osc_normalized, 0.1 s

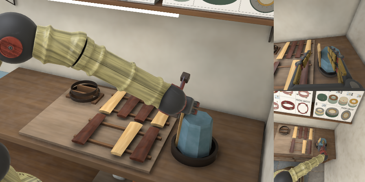R 651 -189 223, 75 34 -57, 36 -93 -8, 66. Base. Camera -134 -713 839, 62 59 -52, 70 -72 1

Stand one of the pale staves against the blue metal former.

[0.048, 0.025, -0.036, 0.000, 0.000, 0.000, 0.60, 0.000, 0.000, 0.000]
